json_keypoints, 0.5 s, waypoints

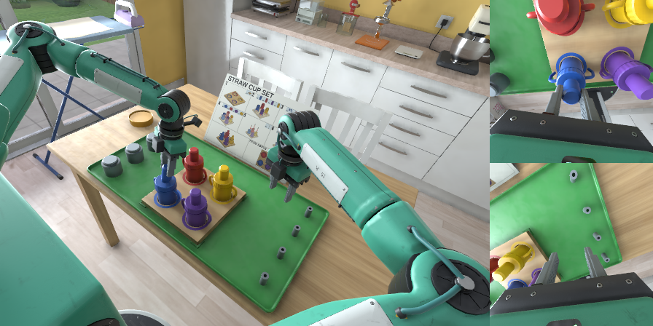R 600 -167 200, 0 0 -100, -25 -97 0, 48. L 479 155 157, -18 4 -98, -27 -96 1, 30. Base. Camera 131 -329 721, 63 39 -67, 60 -80 10
{"right": {"points": [599.8, -167.3, 320.0, 608.1, -134.6, 200.0, 591.4, -200.1, 200.0]}, "left": {"points": [501.3, 150.5, 275.4, 472.6, 130.7, 157.8, 486.1, 179.3, 157.1]}, "base": [0.0, 0.0, 0.000]}

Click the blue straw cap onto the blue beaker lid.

{"right": {"points": [598.4, -166.9, 321.1, 607.0, -134.2, 201.1, 590.4, -199.7, 201.1]}, "left": {"points": [481.8, 155.2, 270.8, 464.9, 140.6, 151.6, 474.6, 175.0, 151.4]}, "base": [-0.1, 0.2, 0.000]}
